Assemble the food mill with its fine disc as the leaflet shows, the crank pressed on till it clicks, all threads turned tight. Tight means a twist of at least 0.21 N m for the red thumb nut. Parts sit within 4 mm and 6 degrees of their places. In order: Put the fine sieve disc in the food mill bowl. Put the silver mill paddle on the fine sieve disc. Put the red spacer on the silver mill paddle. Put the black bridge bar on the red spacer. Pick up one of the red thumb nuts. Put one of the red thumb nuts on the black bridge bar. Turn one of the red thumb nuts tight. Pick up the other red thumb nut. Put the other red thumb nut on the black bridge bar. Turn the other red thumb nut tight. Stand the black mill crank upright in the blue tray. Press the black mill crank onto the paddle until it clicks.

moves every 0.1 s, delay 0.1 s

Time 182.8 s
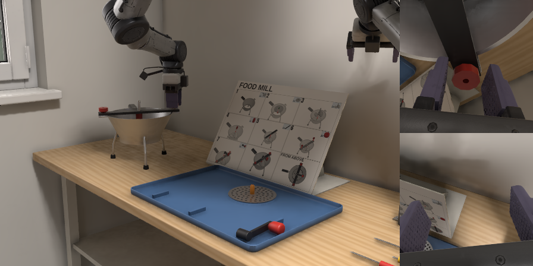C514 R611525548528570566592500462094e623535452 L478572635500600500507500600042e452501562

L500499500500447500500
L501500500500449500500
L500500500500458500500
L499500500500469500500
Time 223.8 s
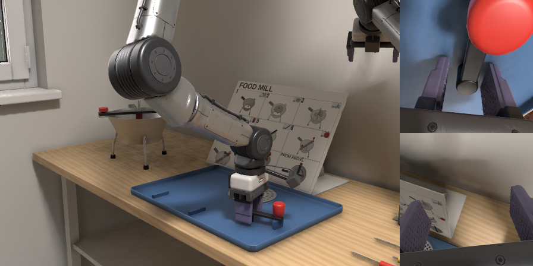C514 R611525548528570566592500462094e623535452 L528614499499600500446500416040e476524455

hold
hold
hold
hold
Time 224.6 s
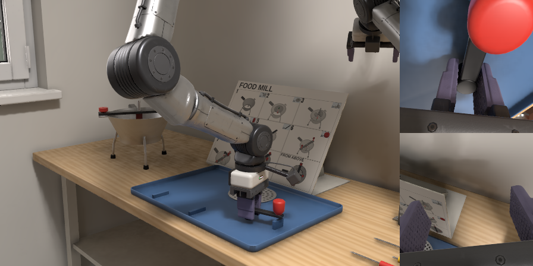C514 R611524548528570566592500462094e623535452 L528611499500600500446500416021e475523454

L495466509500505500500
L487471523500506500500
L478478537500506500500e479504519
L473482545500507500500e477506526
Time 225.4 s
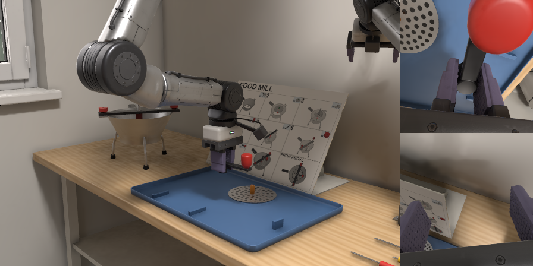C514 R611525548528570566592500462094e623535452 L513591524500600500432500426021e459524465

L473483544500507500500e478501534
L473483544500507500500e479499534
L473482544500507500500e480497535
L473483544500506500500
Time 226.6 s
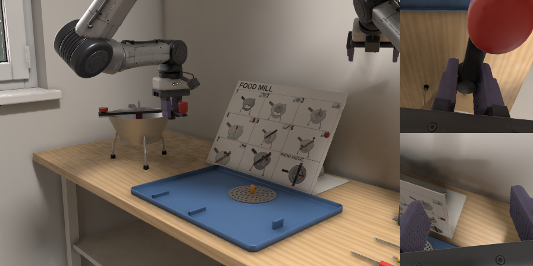C514 R611524548528570566592500462094e623535452 L478568581500600501413500450021e436517510

L473483545500507500500e494487533
L473484545500507500500e497488532
L473485545500507500500e498487532
L472487545501507501500
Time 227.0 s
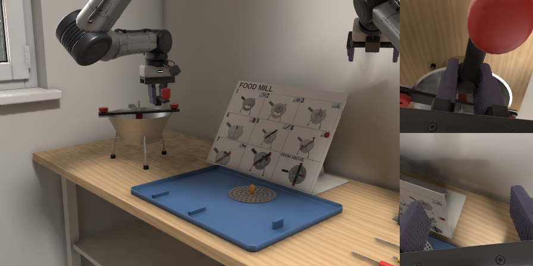C514 R611525548528570566592500462094e623535452 L467561600500600500409500459021e433511524

L472490546501506501500
L473493545500506500500
L475494543500506500500
L479495534501505500500
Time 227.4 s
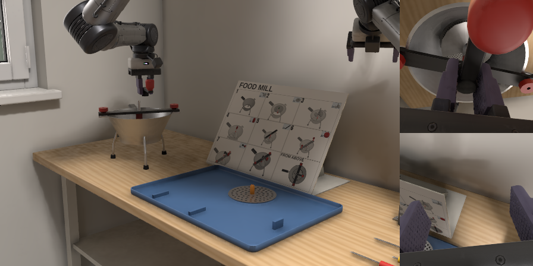C514 R611524548528569566592500462094e623535452 L455558619500600500405500468021e434505538

L485497524501504500500
L492499512
L498500504500501501500
L500501500
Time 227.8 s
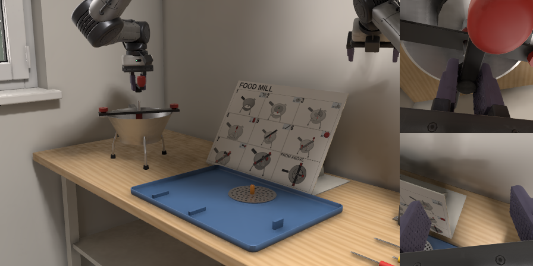C514 R611524548528570566592500462094e623535452 L449556628500600501404500473021e436502547

hold
L500501500
L500507500
L500514500
L501514500
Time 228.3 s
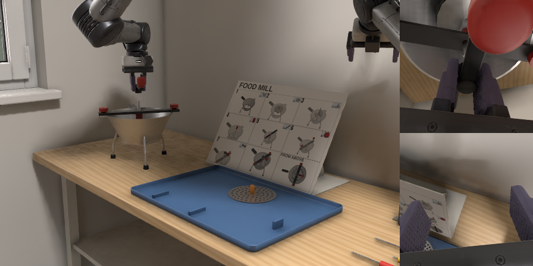C514 R611525548528570566592500462094e623535452 L449558628499600501404500473021e437502547

L500510500
L500508500
L500508500
L500508500
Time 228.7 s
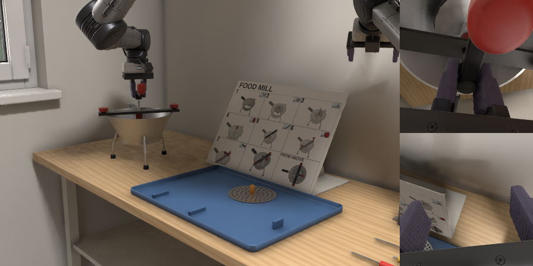C514 R611525548528570566592500462094e623535452 L450563628500600501404500473021e439504548

L500508500
L500505500
hold
hold
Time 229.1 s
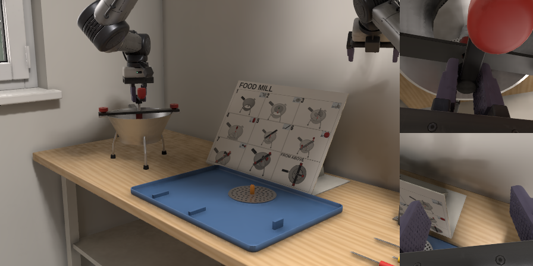C514 R611525548528570566592500462094e623535452 L450566628499600501404500473021e440505548

L500504500
L500509500
L500510500
L500507500
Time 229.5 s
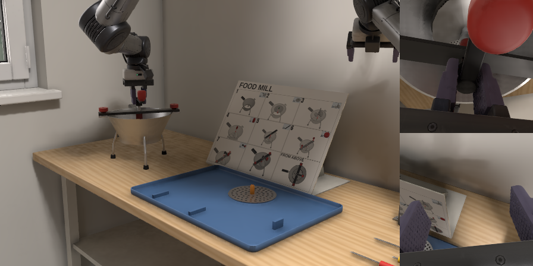C514 R611525548528570566592500462094e623535452 L450568628500600501404500473021e440505548

L500508499
L500511499
hold
hold
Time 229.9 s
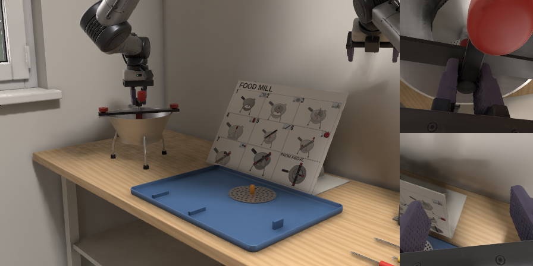C514 R611525548528570566592500462094e623535452 L449568628500600501404500473021e441505548

hold
L500504499e503504499
L500498499
L500497499
hold
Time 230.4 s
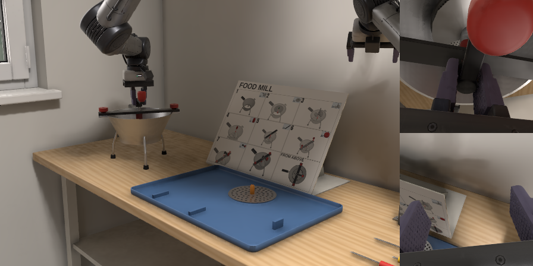C514 R611525548528570566592500462094e623535452 L450568628500600501404500473021e441506548

hold
hold
L500498501500500500519
hold
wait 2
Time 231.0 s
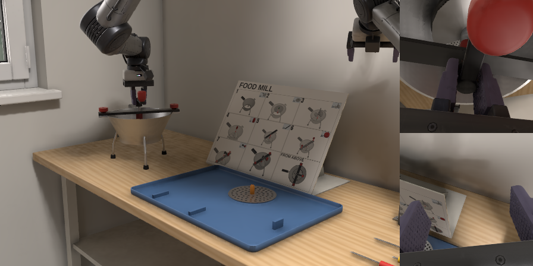C514 R611524548528570566592500462094e623535452 L450568628500600501404500473021e441506548

L499498500
hold
hold
hold
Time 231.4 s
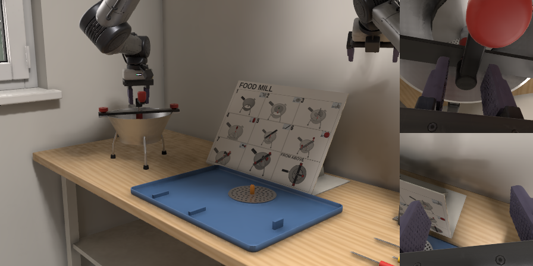C514 R611525548528570566592500462094e623535452 L449567628500600501404500473040e441506548

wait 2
L500488500
L500475500500500500540
L500465501500500500540
L502463497499500500540
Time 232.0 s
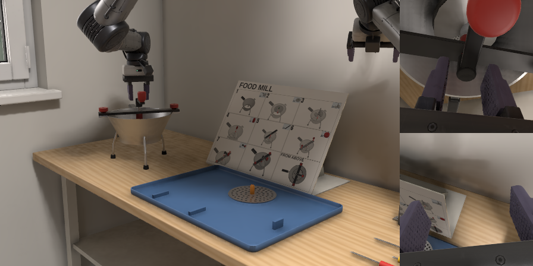C514 R611524548528570566592500462094e623535452 L449562628499600501404500473040e439504547

L505463485499500500540
L509466471500500499540e478494477
L513471462500500499537
L514475460
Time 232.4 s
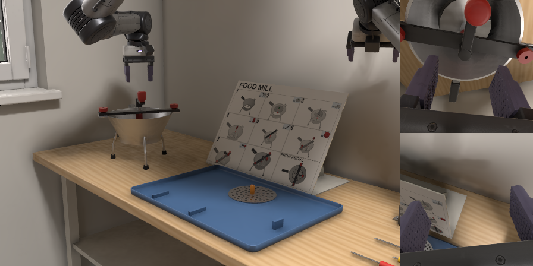C514 R611524548528570566592500462094e623535452 L452547622500600501404500473066e431500542

L512481466499500500500
L508486475
L505493487
L502498495
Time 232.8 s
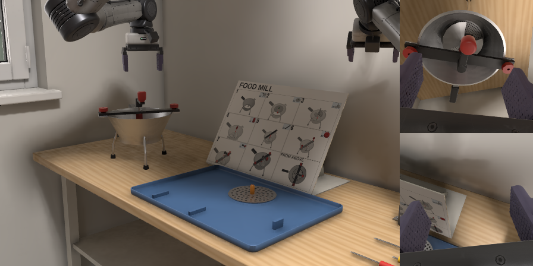C514 R611525548528570566592500462094e623535452 L456538608499600501404500473094e424498533

hold
hold
hold
hold
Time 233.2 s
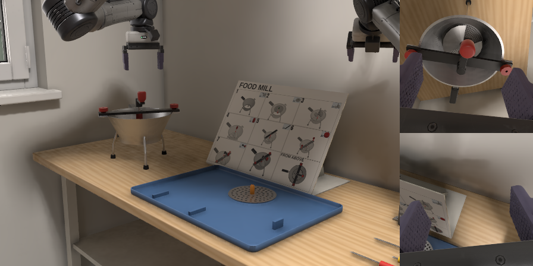C514 R611525548528570566592500462094e623535452 L457537607500600500404500473094e423498532

hold
hold
hold
hold
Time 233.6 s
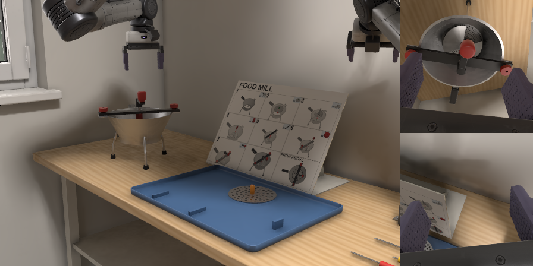C514 R611525548528570566592500462094e623535452 L457538607500600500404500473094e423498532

hold
hold
hold
hold
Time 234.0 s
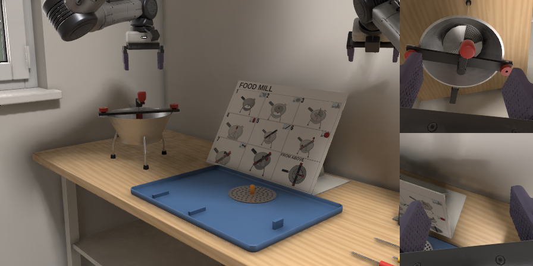C514 R611525548528570566592500462094e623535452 L457538607500600500404500473094e423498532

done
